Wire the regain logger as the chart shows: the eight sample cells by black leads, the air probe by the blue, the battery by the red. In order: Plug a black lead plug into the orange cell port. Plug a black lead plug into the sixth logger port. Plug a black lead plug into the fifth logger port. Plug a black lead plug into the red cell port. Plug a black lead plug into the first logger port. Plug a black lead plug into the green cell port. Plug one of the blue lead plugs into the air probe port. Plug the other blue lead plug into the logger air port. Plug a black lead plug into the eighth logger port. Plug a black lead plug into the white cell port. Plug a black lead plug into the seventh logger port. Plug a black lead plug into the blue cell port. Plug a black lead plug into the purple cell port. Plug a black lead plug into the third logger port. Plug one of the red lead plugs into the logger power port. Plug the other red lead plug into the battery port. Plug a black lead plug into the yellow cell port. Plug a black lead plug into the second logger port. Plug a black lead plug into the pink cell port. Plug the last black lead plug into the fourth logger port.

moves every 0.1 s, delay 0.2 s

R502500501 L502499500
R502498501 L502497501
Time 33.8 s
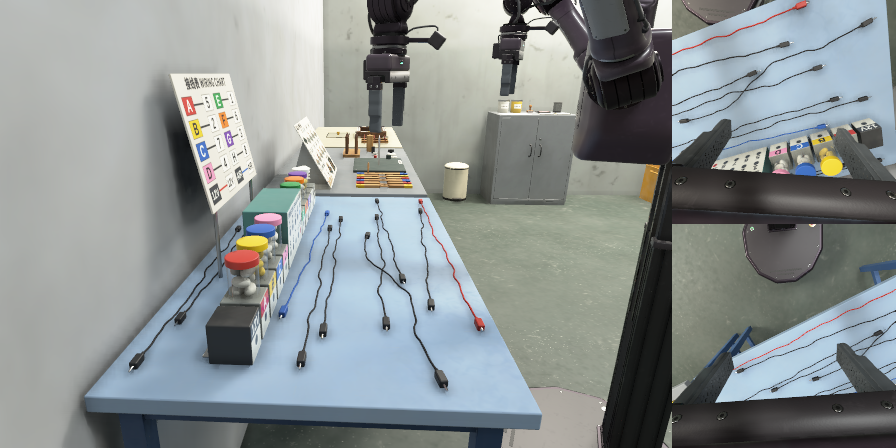C518 R607510554500600500455500411110e654442614 L521522471500600500455500411110e589448438

R502493500e499493499 L502492501e498493503
R502486500e498486499 L502485501e498486502
R502480500e498481499 L502479500e498481502
R502475501e500479498 L502475500e499479504
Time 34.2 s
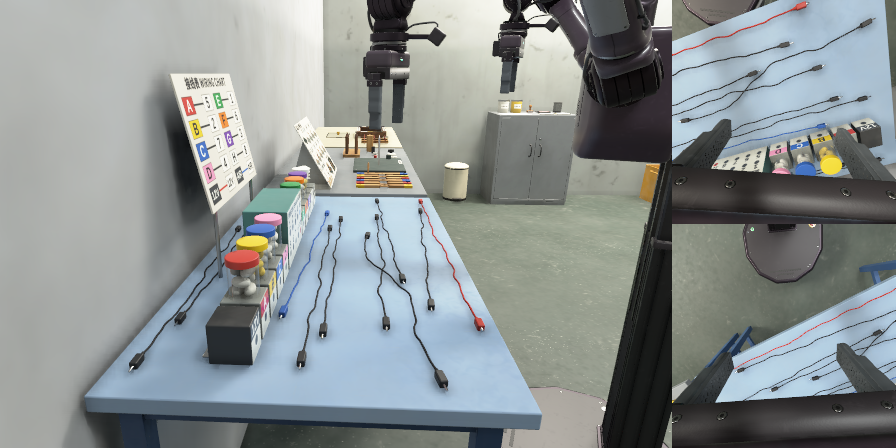C518 R607506554500600500455500411110e654439614 L521518471500600500455500411110e589445438

R502476501e500479498 L502475500e499479504
R502479500e499480499 L502478501e498480503
R501479500e499479499 L501479501e498480503
R501479501e499480499 L501479501e498480503
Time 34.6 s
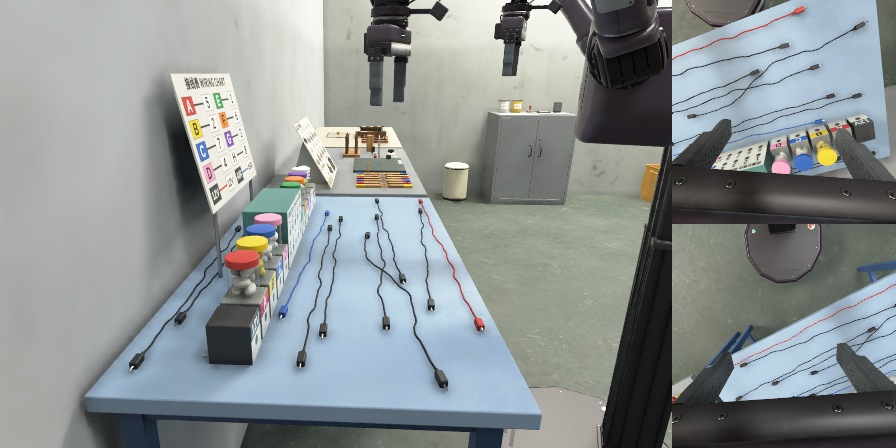C518 R608496554500600500455500411110e655429613 L521508471500600500455500411110e589436439

R502480501e498481500 L502479500e498480502
R502481500e498481500 L502480500e498480502
R502480500e499480499 L502479500e498480502
R502480501e499480499 L502479501e498480502
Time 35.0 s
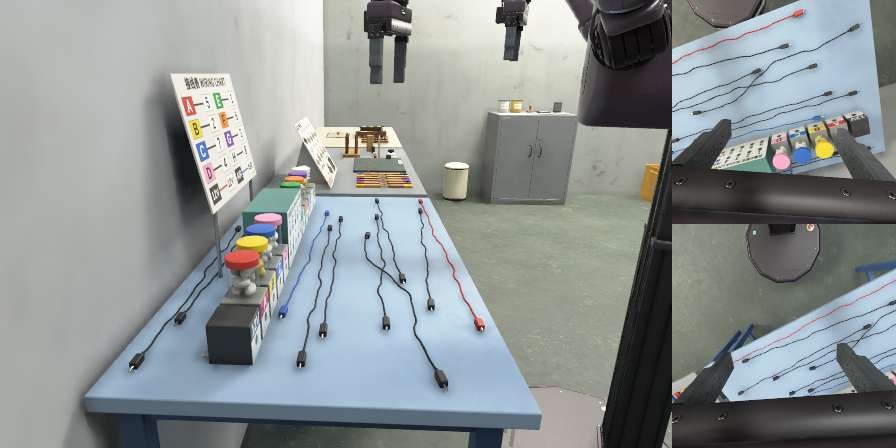C518 R607487554500600500455500411110e655420613 L521499471500600500455500411110e589426439

R502480501e499480500 L502479501e498480502
R502479501e498480500 L502479501e498480502
R502482501e497481501 L502482501e497481501
R502488500e496485501 L502488500e497485500
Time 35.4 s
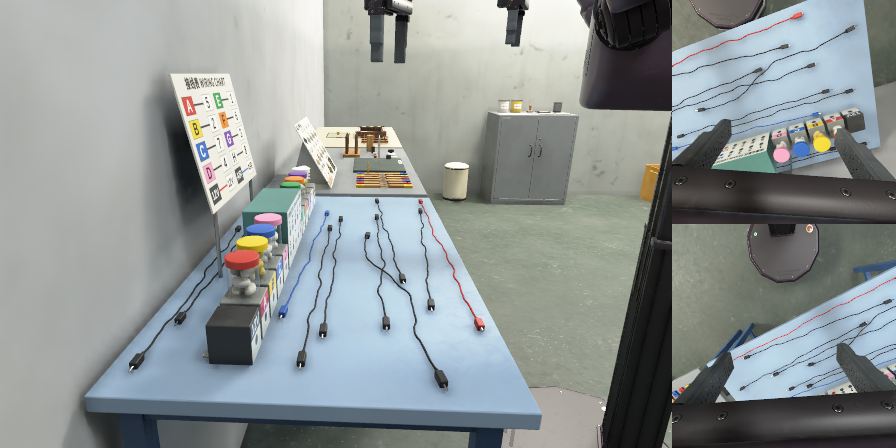C518 R607478554500600500455500411110e655411613 L521490471500600500455500411110e589417439

R502495500 L502494500
hold
hold
hold
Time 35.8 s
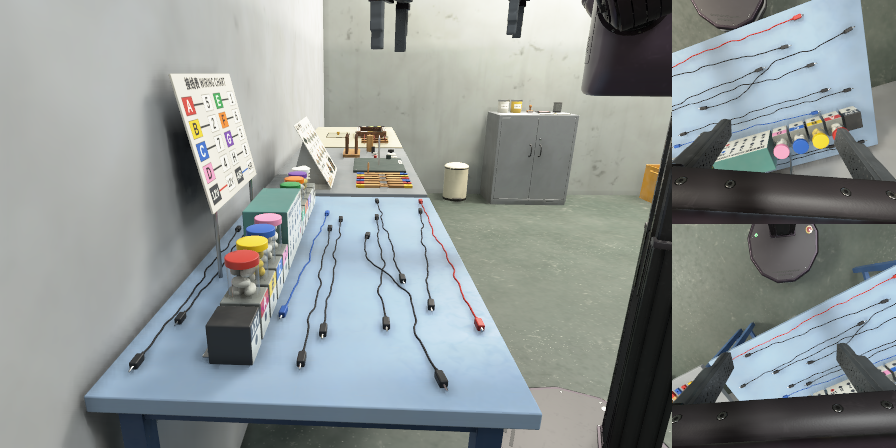C518 R607475554500600500455500411110e654407614 L521487471500600500455500411110e589413438

hold
hold
B504500503
B510500510
B518500518
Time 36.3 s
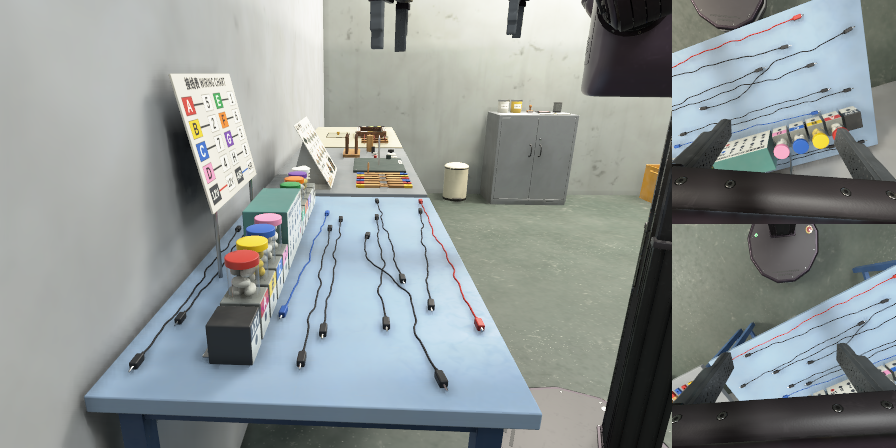C518 R607475554500600500455500410110e653407614 L521486471500600500455500410110e588413438

B526501525
B532501530
B537502535
B542502540
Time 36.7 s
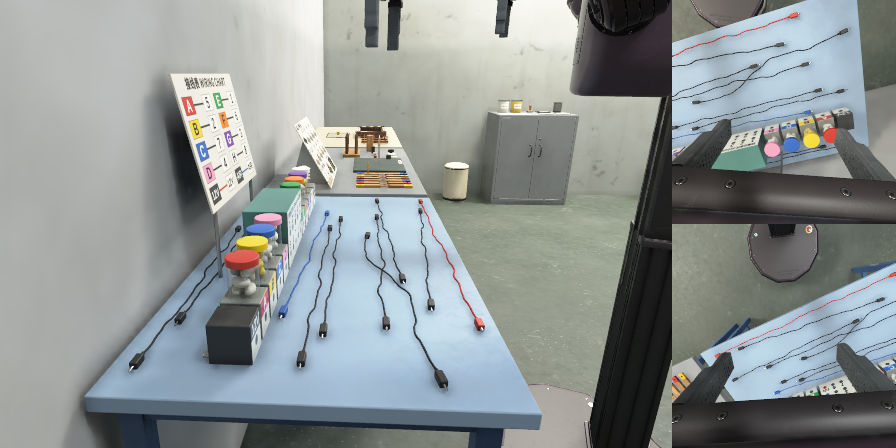C518 R595475554500600500462500407110e636407616 L515487465500600500462500408110e584413437

B544502542
B545502544
B545502544
B544502543
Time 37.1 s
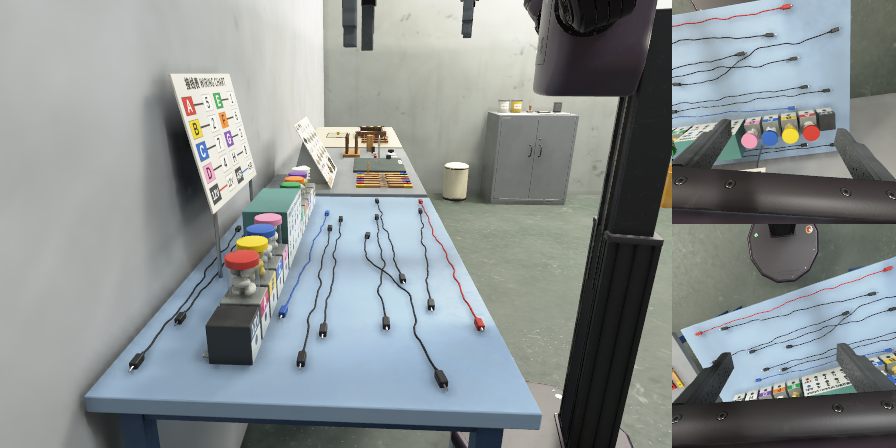C518 R572475551500600500474500403110e605407618 L504487452500600500474500403110e577413433

B542502540
B538502536
B533501531
B527501526
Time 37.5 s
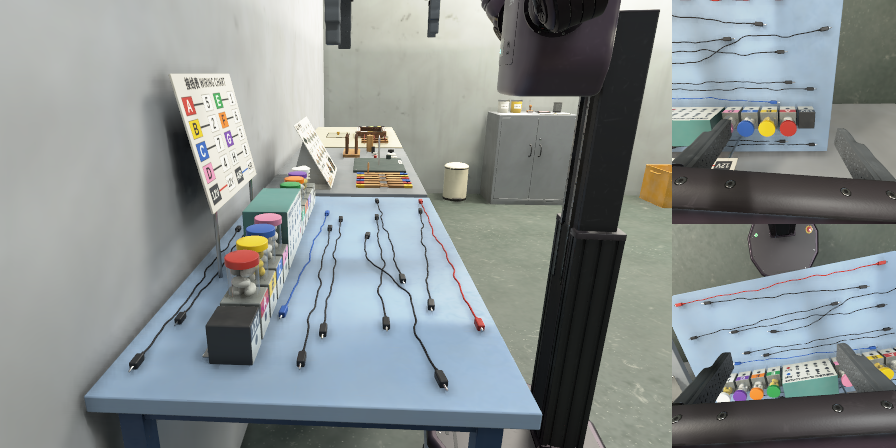C518 R550475545501600500487500401110e576407616 L496487438500600500487500401110e571413429

B520501519
B512500512
hold
hold
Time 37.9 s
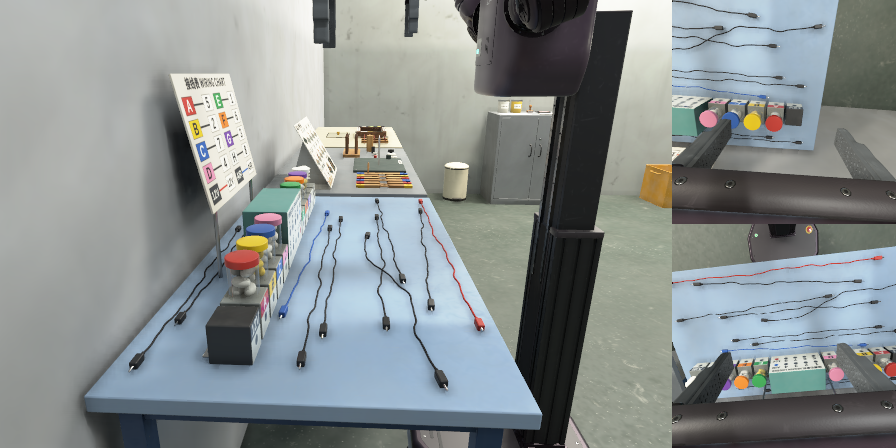C518 R540475541501600500493500400110e561407614 L492487431500600500493500400110e569413426

hold
hold
hold
hold
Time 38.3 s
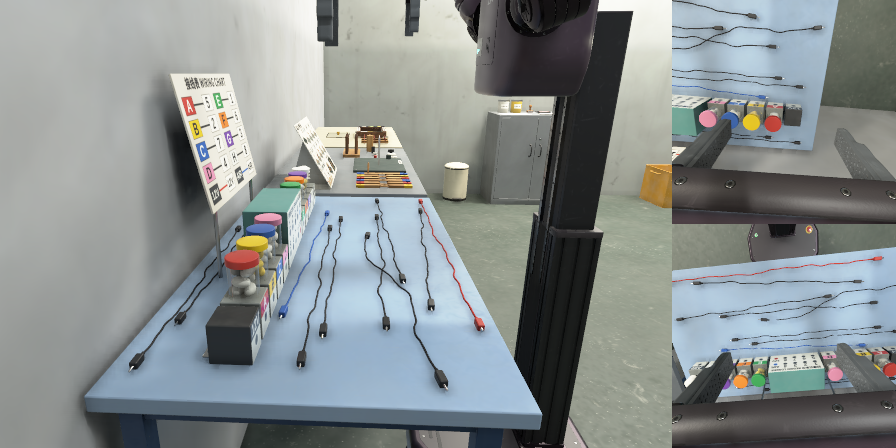C518 R542475541500600500493500400110e561407614 L494486431500600500493500400110e569413427

hold
hold
hold
hold
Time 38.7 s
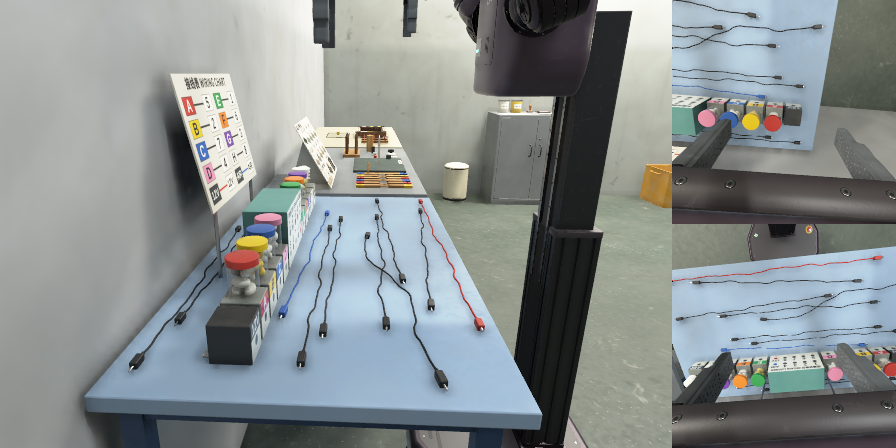C518 R540475541501600500493500400110e561407614 L493487431500600500493500400110e568413427

R502500501
R500501500499501500500
R498502498 L500500501
R498503497498502499500
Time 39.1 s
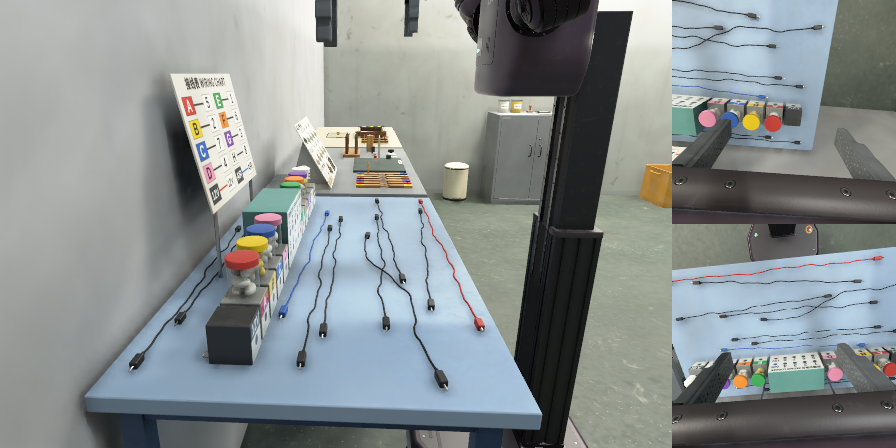C518 R541475541500600499492500400110e561407614 L493487431500600500493500400110e568413427

R499505496497503499500e490509501
R499506495496503499500e488511502
R498506494495504499500e488512502
R497507492495505498500e486514502
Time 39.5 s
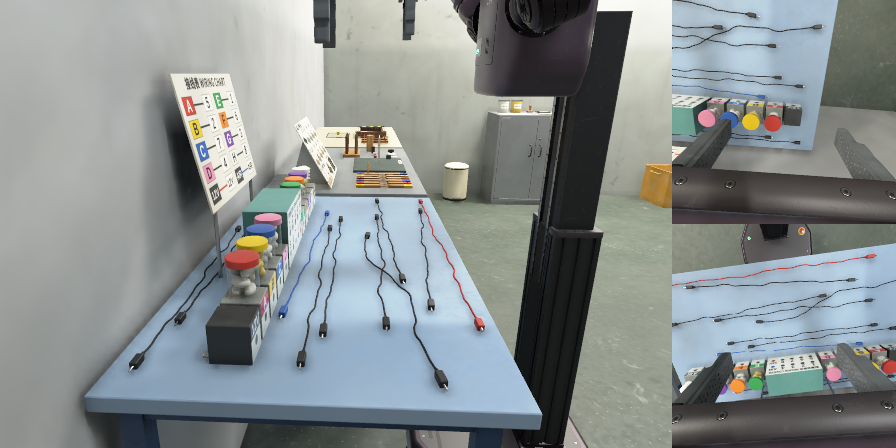C518 R539477538502600496489496401110e557411615 L493487431500600500493500400110e568413427

R496509490494506498500e485516502
R495510489493507498500e485518503
R495510488493508497500e484521504
R495510487492509496500e483523503
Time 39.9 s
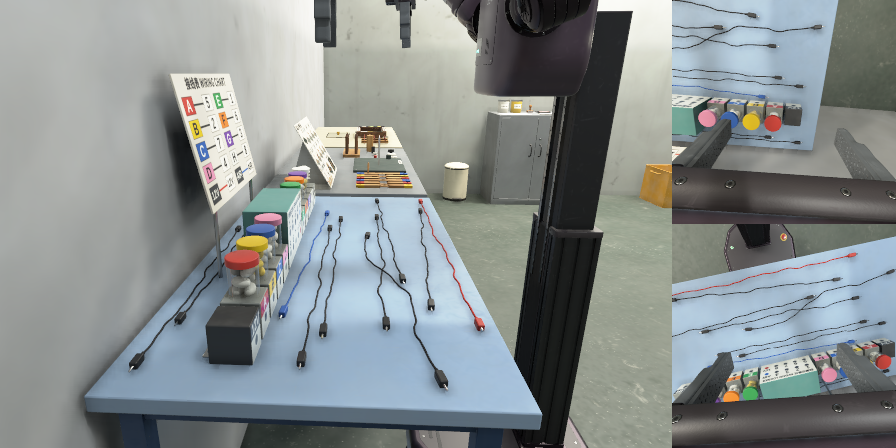C518 R537481534504599487479488403110e551417616 L493487431500600500493500400110e568413427

R495512486491510495500e484526504
R495512485491512495500e484528505
R494512484490513494500e485531505
R493512484490515493500e486533505
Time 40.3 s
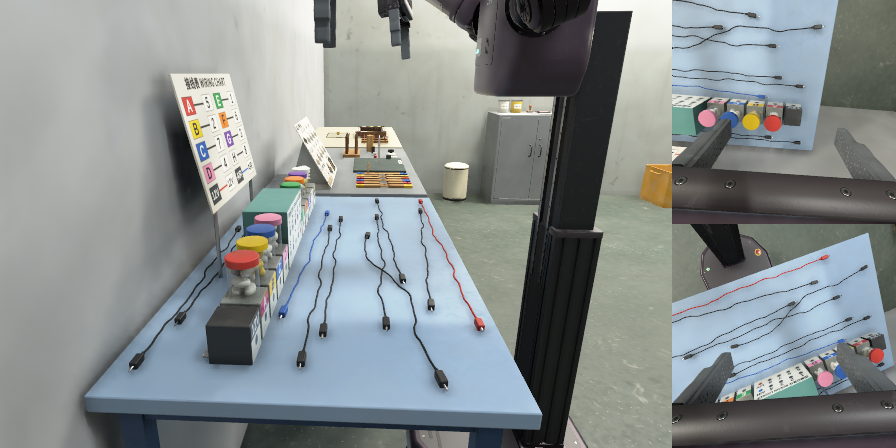C518 R534487527508596473463478410110e544429618 L493487431500600500493500400110e568413427

R492513484490516492500e487536505
R491513483489517491500e489538506
R490514484489519490500e492539506
R489515486490521489500e494542506
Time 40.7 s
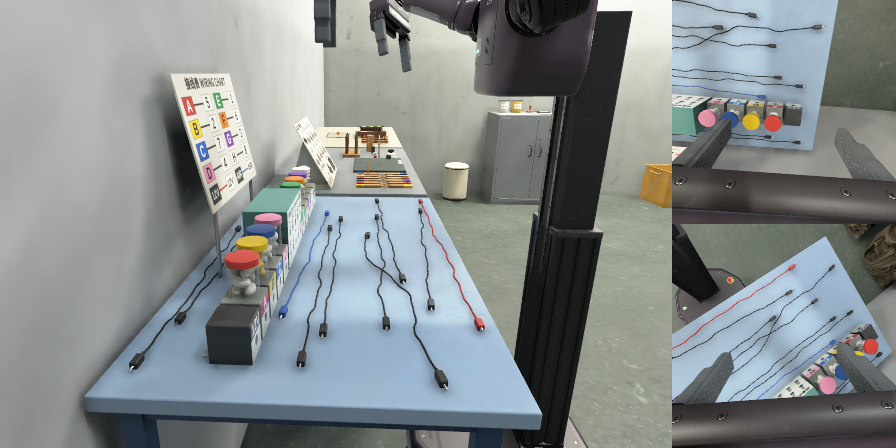C518 R529493519511589456439471426110e539444621 L493487431500600500493500400110e569413427

R488515487490522487500e496544506
R487516488490523486500e499544505
R486518490490525485500e504544507
R485521492490526484500e507546506
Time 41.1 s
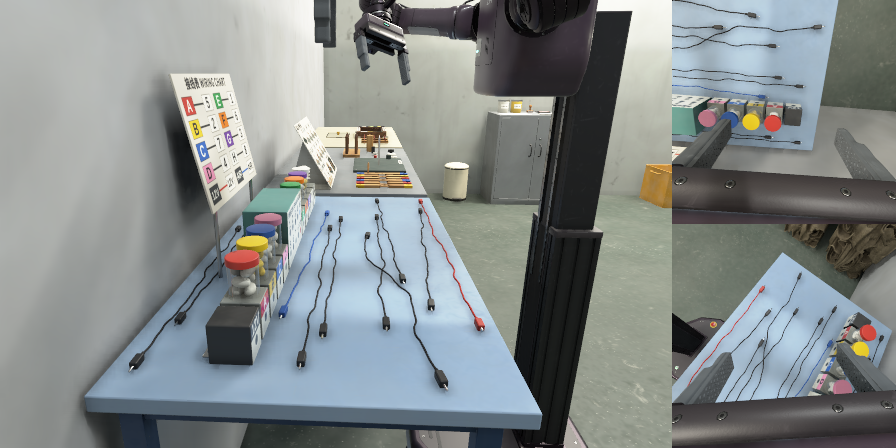C518 R523500512510579439413477456110e537463623 L493487431500600500493500400110e569413426

R484523495491527482500e510546505
R483525499492528481500e514544505
R483528503493528481500e517542505
R484532506494529480500e520541504
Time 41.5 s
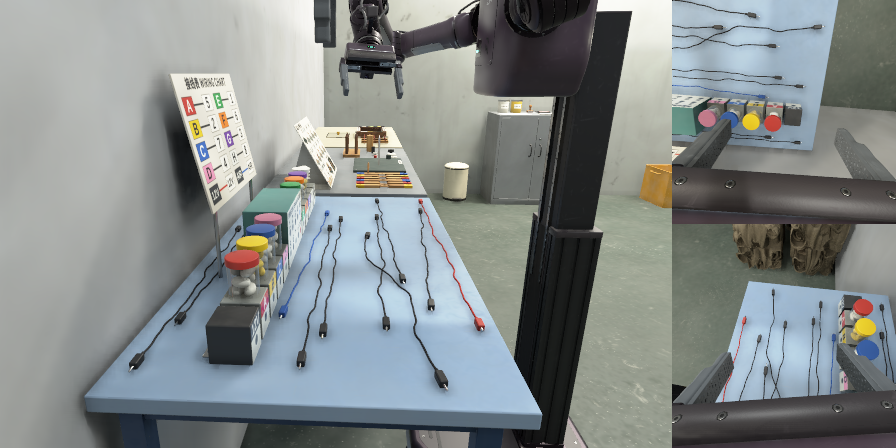C518 R515510510502568427400501498110e542483626 L493487431500600500493500400110e569413427

R485535509495530479500e523540504
R487539513495530478500e526537504
R490543516496530478500e529535504
R492545520497530478500e531532503
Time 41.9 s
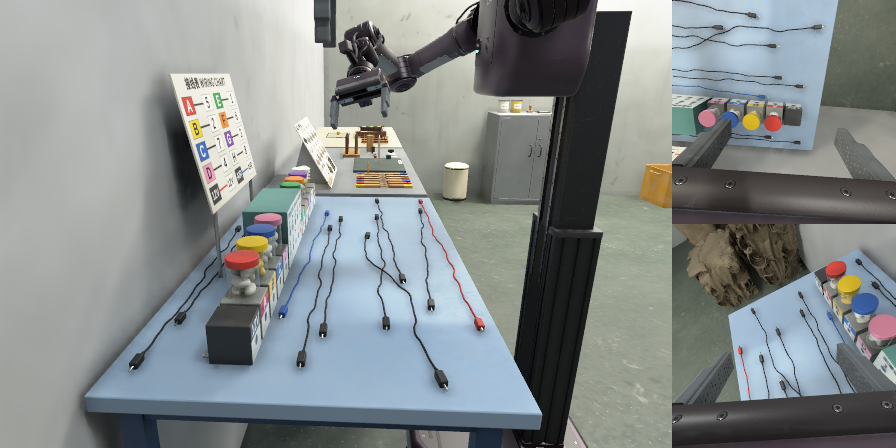C518 R508527513489563423415534541110e552501628 L493487431500600500493500400110e569413427

R496548524498530478500e532528503
R501550526499530478500e533525503
R502550528501531479500e534523501
R496547532502531483500e533522496
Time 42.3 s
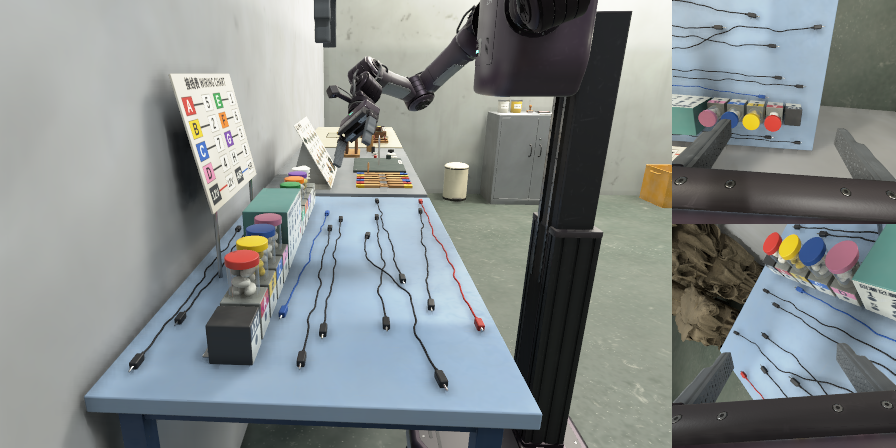C518 R506548523477567429459559570110e567514630 L493487431500600500493500400110e569413427

R481539537505532490500e529523489
R467528542509530496500e522523481
R463518545511527499500e515521476
R468516547512524498500e513519474
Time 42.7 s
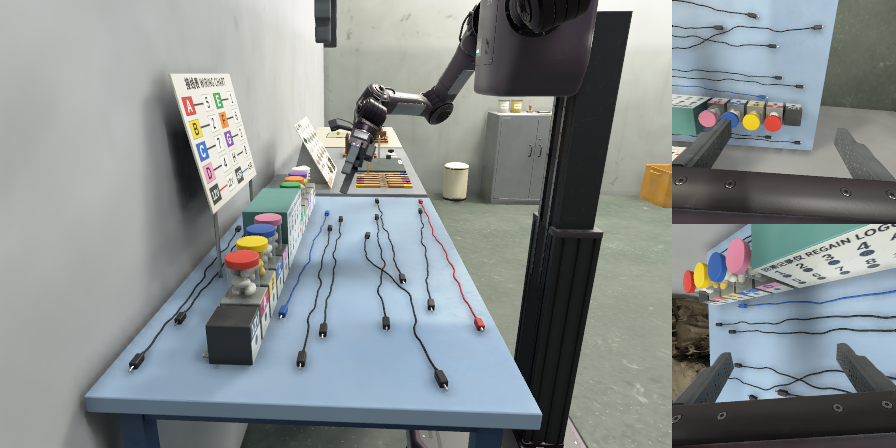C518 R498566539460577450507557582110e581524626 L493487431500600500493500400110e568413427

R479518549513522496500e512517473
R490520550513521493500e512514475
R501521550511520491500e512512476
R510520546508521489500e512511477
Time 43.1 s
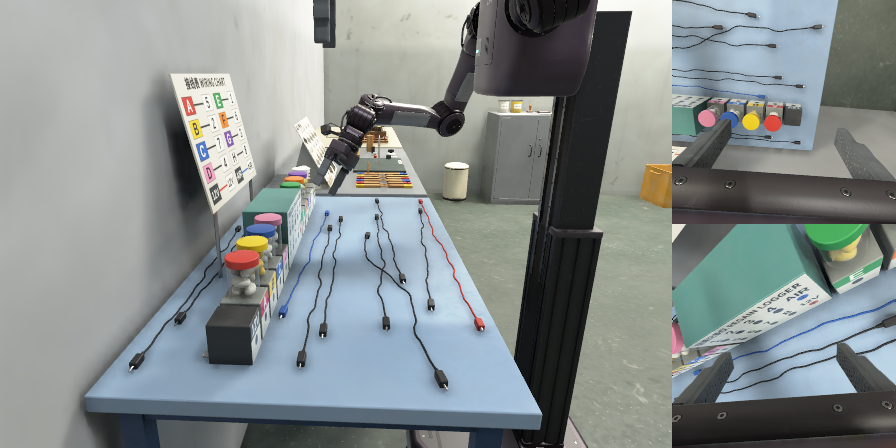C518 R488575561454587481541539583110e587532615 L493487431500600500493500400110e568413427

R516519541506523488500e512509478
R520515536504525489500e512507480
R523511531502527490500e512506483
R525508526501529490500e511505484
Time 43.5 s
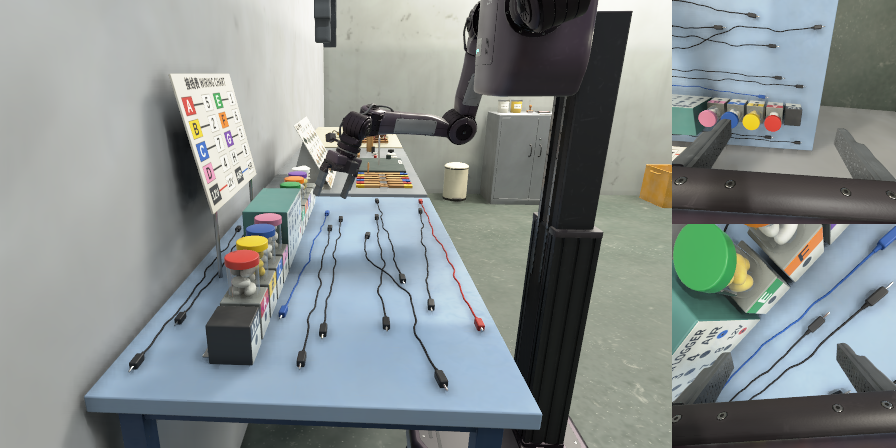C518 R495585580469595503573522565110e594536605 L493487431500600500493500400110e568413427

R526506522500529491500
R526504518500527493500
R525502515500524494500
R522501513500521494500
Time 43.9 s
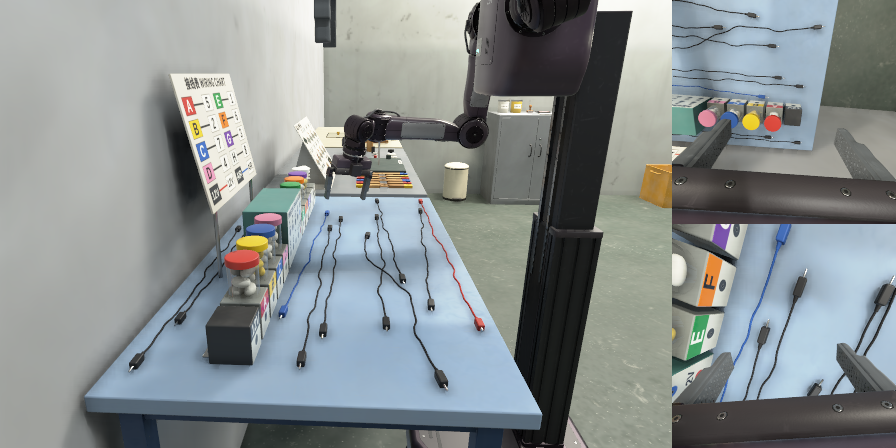C518 R507588590487598514596509527110e601538599 L493487431500600500493500400110e568413427

R519502510500518494500
R516501507500514496500
R512500505500509497500
R507500503500505498500
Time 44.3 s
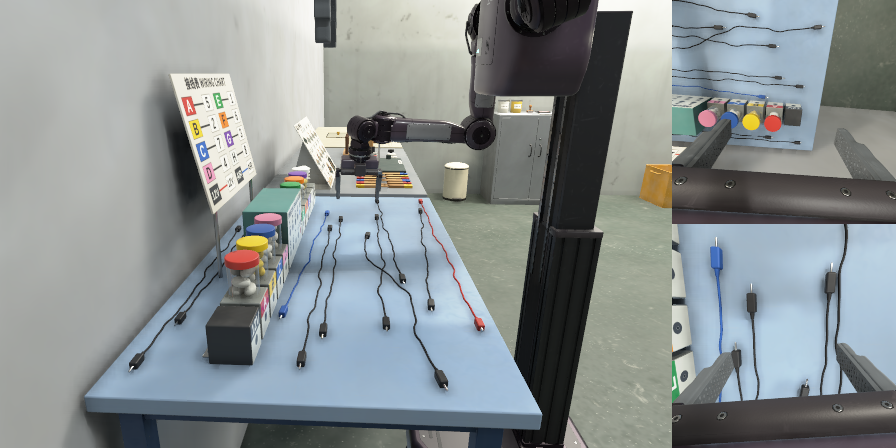C518 R515589594499599515600502499110e605538595 L493487431500600500493500400110e568413427

hold
hold
R501499501
hold
hold
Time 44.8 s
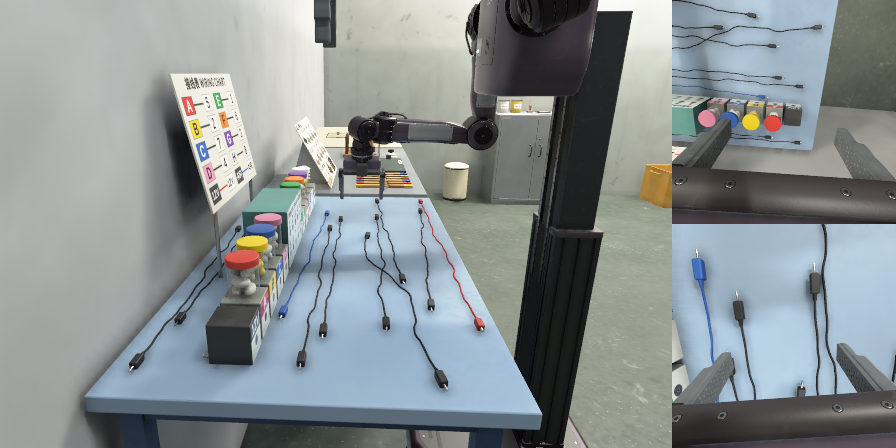C518 R517589595501599515600500494110e605538594 L493487431500600500493500400110e568413427

hold
hold
R502499501
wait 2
R501500501501500500460 L504506502500503501460e502500499
R500501501501500500460 L506516502500506502460e508500496
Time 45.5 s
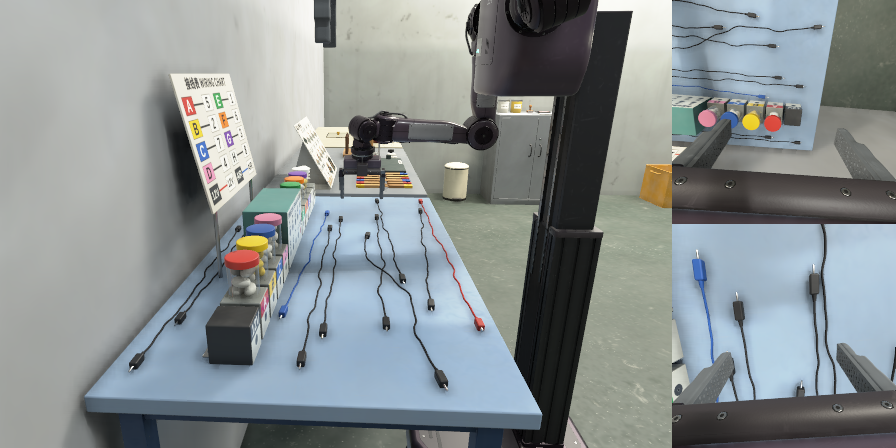C518 R517589595501599515600500494110e605538594 L493487431500600500493500400110e568413427

R498501502502501500460 L510530503500510504460e514503490
R497501502503501500500 L515541504501514506500e518513481
R497501502503500500500 L517547505502516507460
R497501502503500500500 L517550505502517507460e515533471
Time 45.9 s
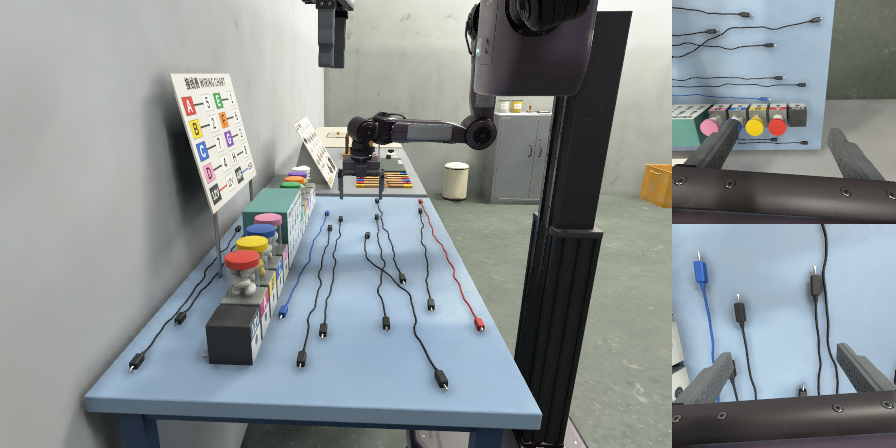C518 R516590595502598519600500493110e604538597 L497500432495600501478500402081e575416421

R496501502503500500500 L517550504502517506460e512536473
R496501502503500500460 L518549504502517505460
R496502502502500500460 L521547503501517504469
R497502503502500500460 L524546501501518502500
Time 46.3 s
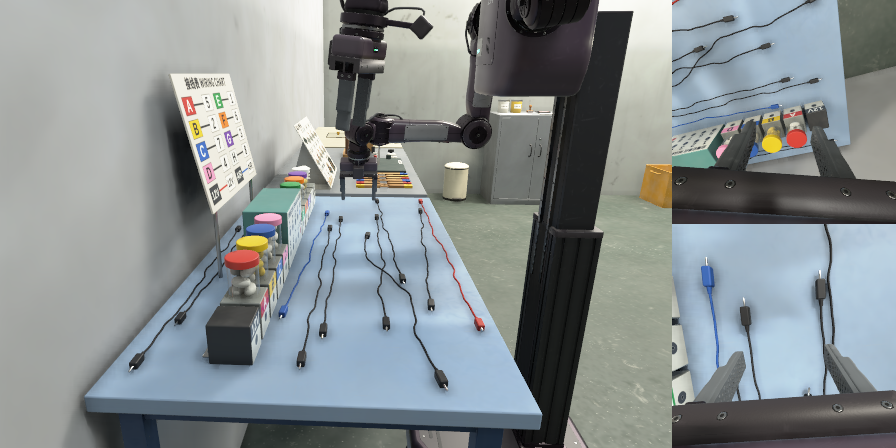C518 R514590596502597524600500493070e601538600 L504523433487599507453500412044e582431409

R497501502503499500460 L527544498500518501500e507513494
R497501502503500500460 L529543495499518500500e504506497
R496501502503500500466 L531542493498518499500e501505498
R496501502503500500500 L533541491498517498500e497505499
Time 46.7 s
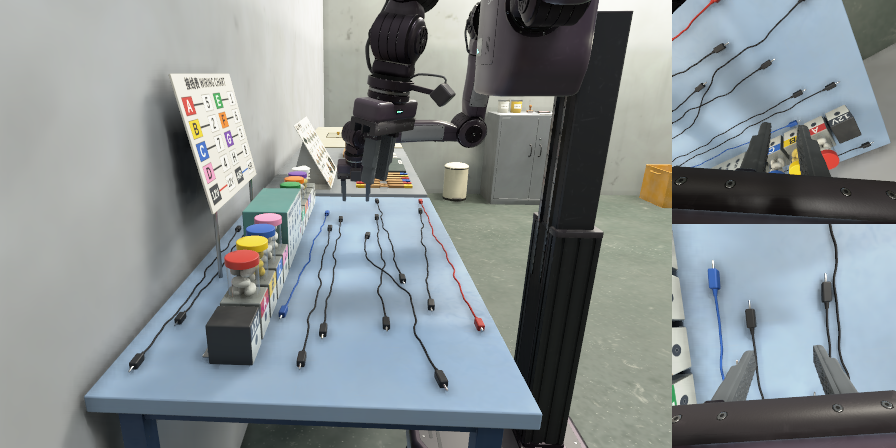C518 R512591596502596528600500494046e598537603 L515543432488599511430500428027e586438405

R497501501503500500500 L534541489497517497500e496506498
R496501501503500500500 L533540489496518498500e493510498
R496501502503500500500 L530538490496518498500
R497501502503500500500 L525536491495517498500
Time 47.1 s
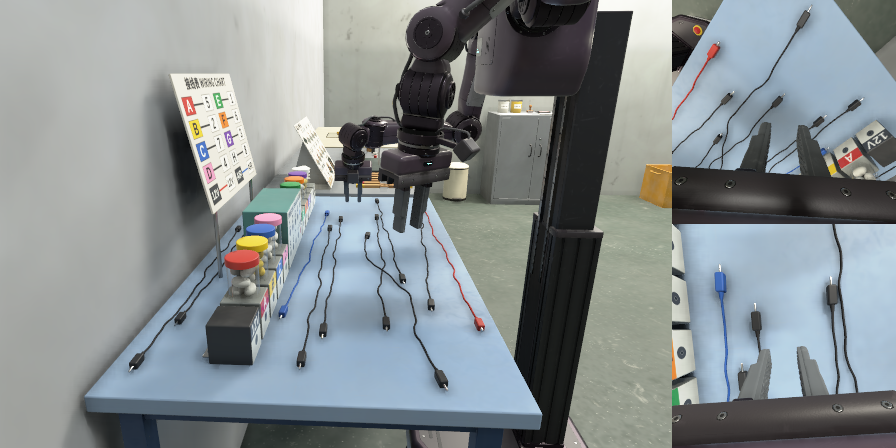C518 R510592597502595532600500494027e594536605 L529562428495599509413500450027e585440405

R497501502503500500500 L518534492494517498500
R497502502503500500500 L510531493493517498500
R496501502503500500500 L501527495491516498500
R496501502503500500500 L493524496490515499500
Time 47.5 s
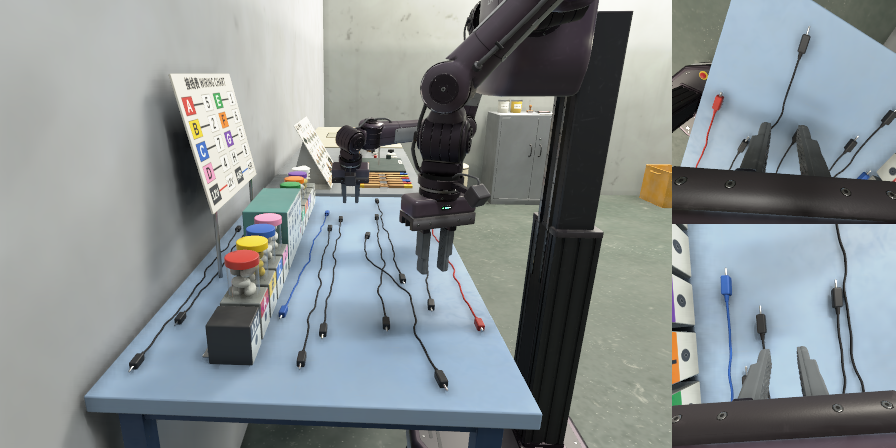C518 R508593597503593537600500494027e591535607 L537578424500600502403500475027e583453402

R497501502503500500500 L486521496489514499500
R497501502503500500500 L480518498488514499500
R497501502502500500500 L475516500487515500500
R496501502502500500500 L472516501487515501500
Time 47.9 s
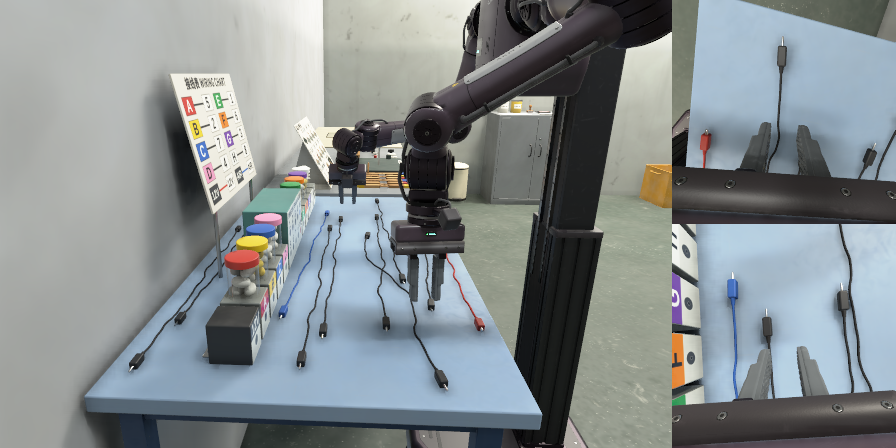C518 R506593598503591542600500494027e587534608 L531589421500599486400500498027e589483403

R496502502503500500500 L471515502487514502500
R496501502503500500500 L472514502487513502500
R497501502503500500500 L472511505488510503500
R497501501503500500500 L471508510490507503500
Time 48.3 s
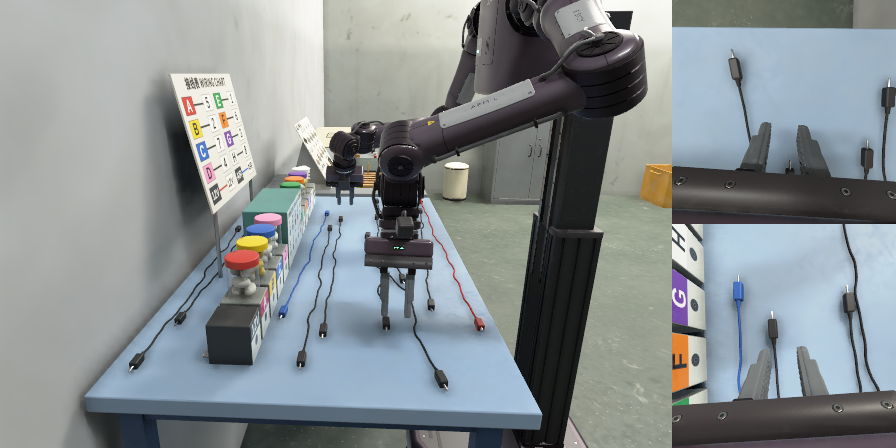C518 R504594598503589546600500493027e584533609 L518596422494594468402501520027e584500411

R497501501503500500500 L470504516491503503500
R496501502503500500500 L470500522491499503500
R496501502503500500500 L470496529492495503500e475530536
R497501502503500500500 L471493534494491502500
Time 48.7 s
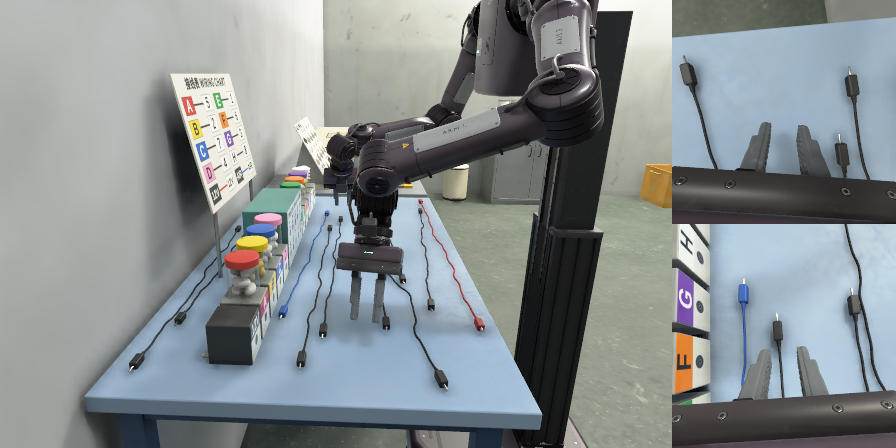C518 R502595599503586550600500493027e580532609 L505599428489589455403501525027e576511420

R497500502502500500500 L475492534495490501500
R498500501502500500500 L478491532496490501500
R499500500 L485492524497492501500e485513533
L492495514498495501500e494508520
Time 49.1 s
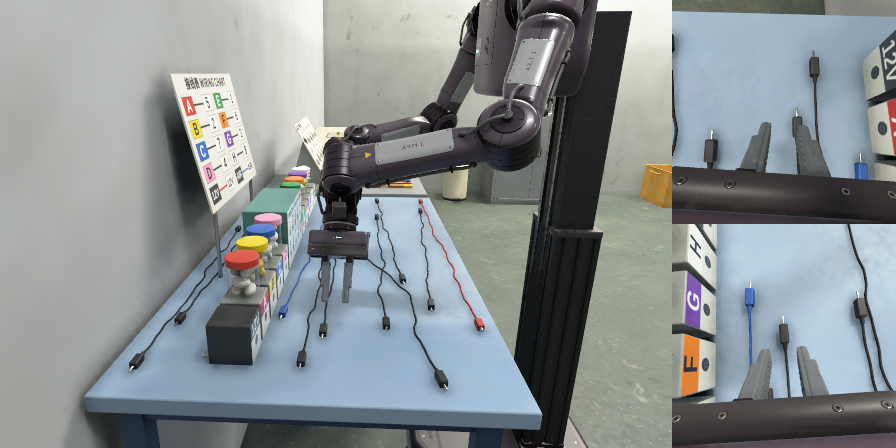C518 R500595599504584554600500493027e577531609 L493596443494585447401500511027e564522440

L499498506e496502508
R502500500 L501498501
R501500500501500500500
hold
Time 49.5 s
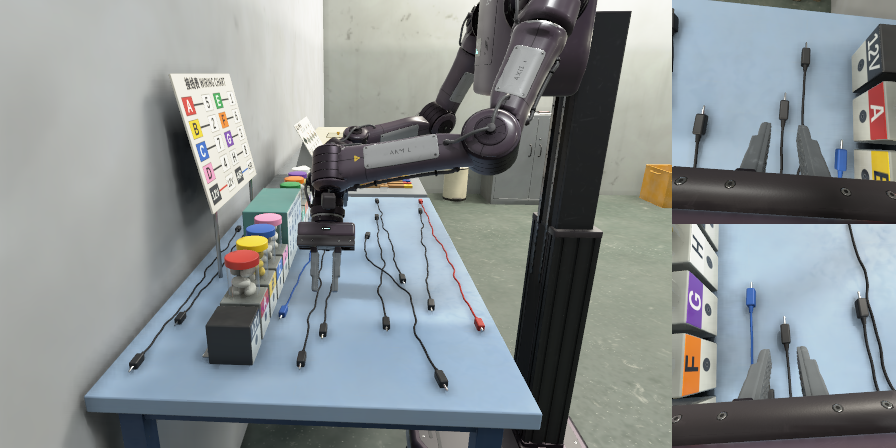C518 R500595599504584554600500493027e576530609 L491595447496584445400500506027e563524445

hold
hold
hold
L502498501
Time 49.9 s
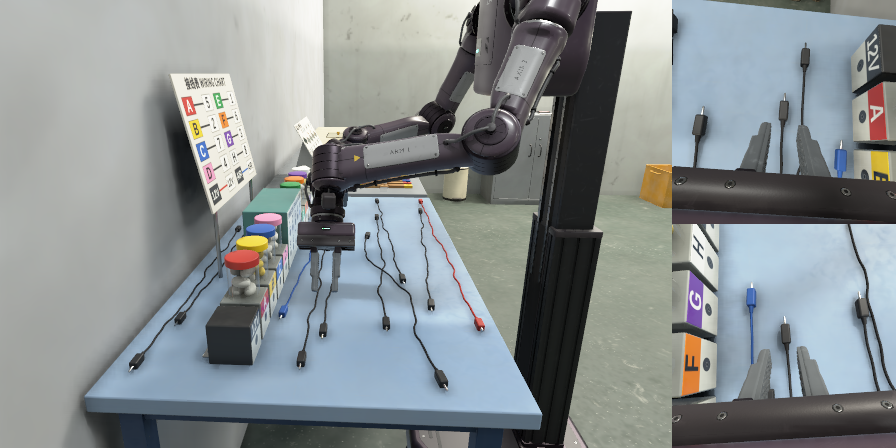C518 R500596599504584555600500493027e576530609 L491595447496584445400500507027e563524445

L503498501
hold
hold
hold
R501504504 L501503498
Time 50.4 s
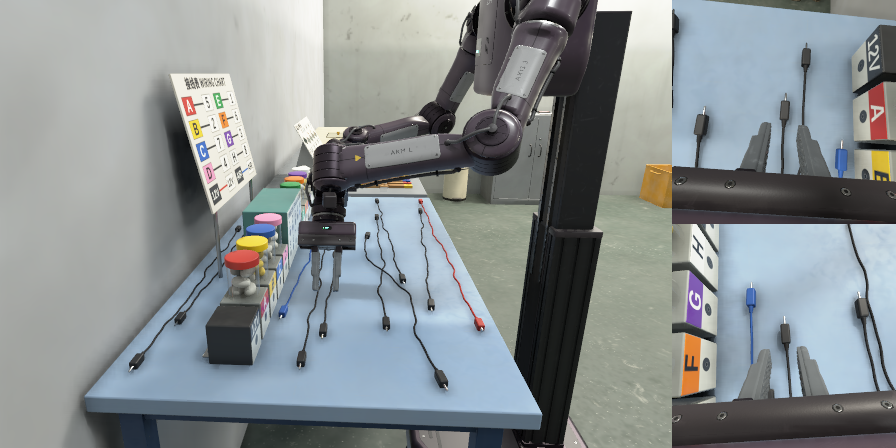C518 R500596599504584555600500493027e576530609 L491595447496584445400500507027e564525445

R502509508 L501509493
R503517513 L500517487
R503523517 L499523484
R503523518 L499523483
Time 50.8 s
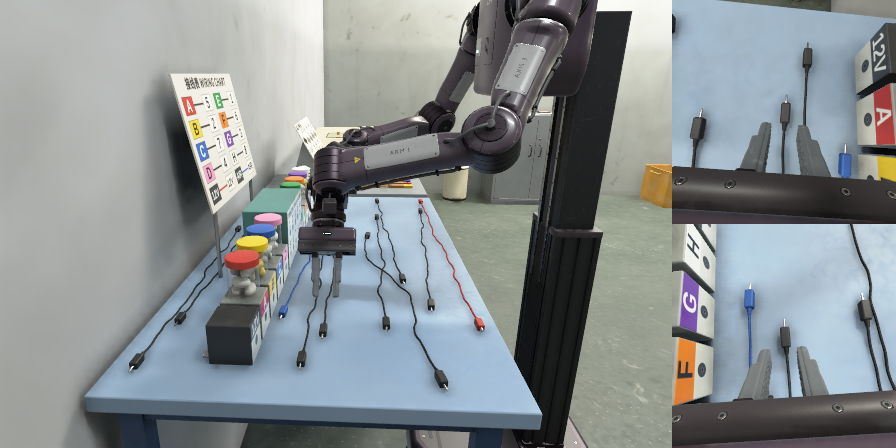C518 R500600602504584555600500493027e576530610 L491600444496584445400500507027e562522442

R503520515 L500519486501500500500
R502513510 L500513491
R501508506499499501500 L501508494
hold
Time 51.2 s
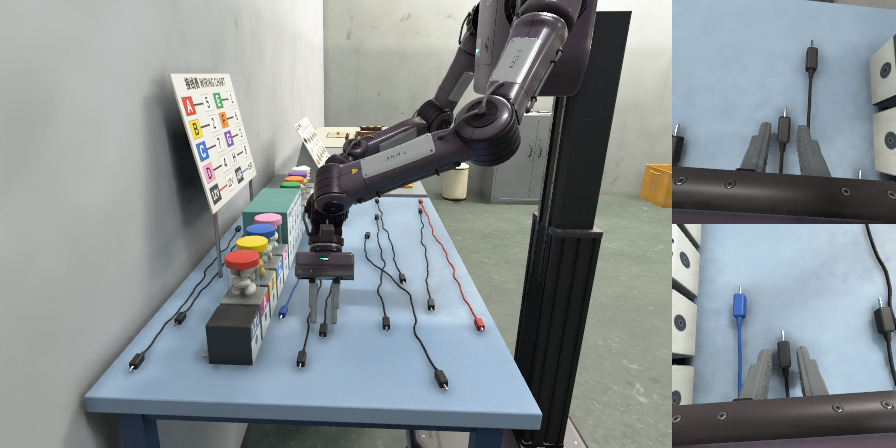C518 R501609609504584555600499493027e575529612 L490609437497584446400500506027e559519439

R502500501500500500500
hold
R501499500500500500473 L501499500500500500473
hold
R501500500 L501499501
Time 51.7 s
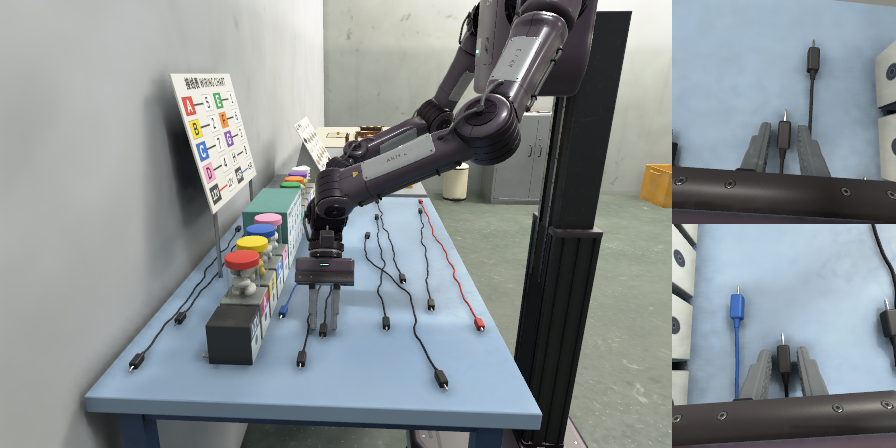C518 R501610609503584554600500494027e575529613 L490610436497584446400500506027e559518439

hold
hold
R501499501
hold
hold
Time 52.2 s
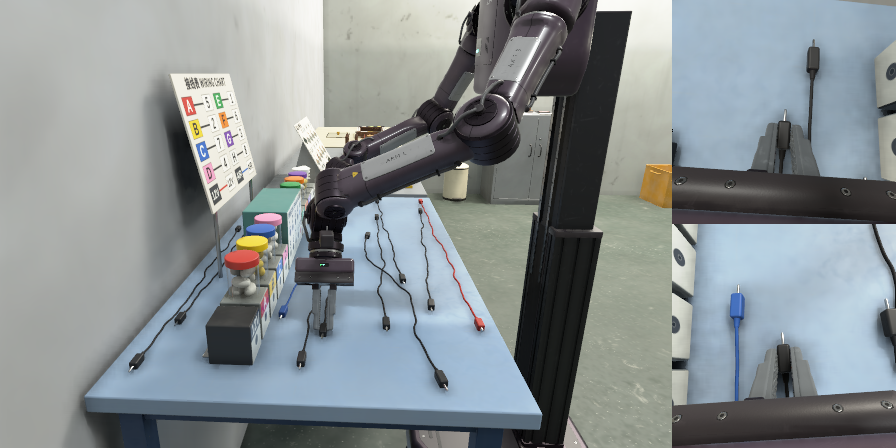C518 R501610609503584554600500494013e575529613 L490610436497584446400500506013e559518439

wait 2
R501495498 L502495504
R501490495 L502490508
R500485491500498500500 L501485514500502500500
R498482490500494500500 L500482521500506500500
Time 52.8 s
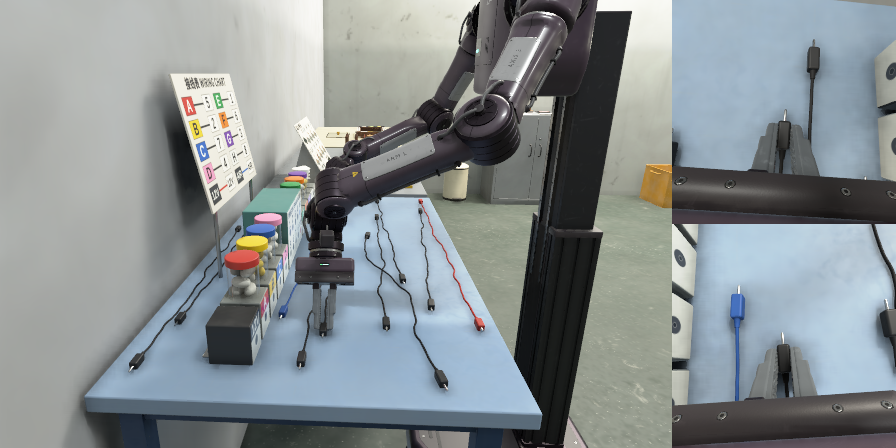C518 R501609609503584554600500494013e576529613 L490609437497584446400500506013e560519439

R497485492500490500500 L499484527499510500500
R496489496500486500500 L498487530499513500500
R494492498500484500500 L497491533500516500500
R493494499500483500500 L496493535500518500500
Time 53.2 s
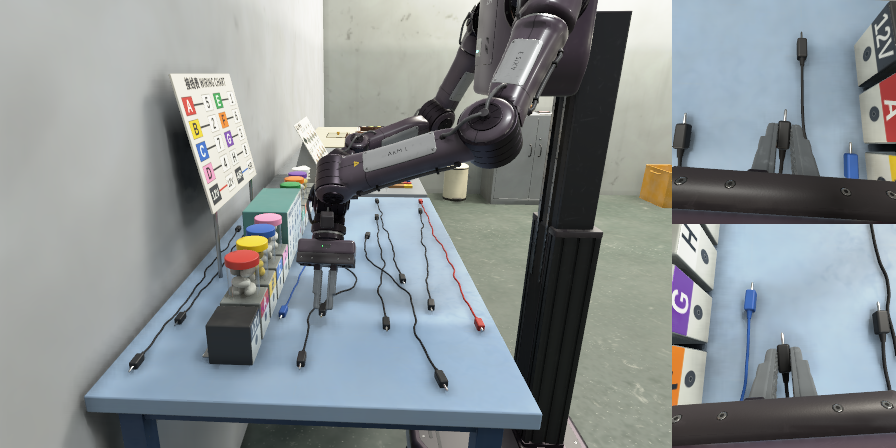C518 R500602605497584554600500506013e577529615 L490602447490584446402500518013e561520440

R494495500500482500500 L495494535500519500500
R494495500499481500500 L496495535501518500500
R494495499499481500500 L496495535501518500500
R494495499500482500500 L496494535500519500500
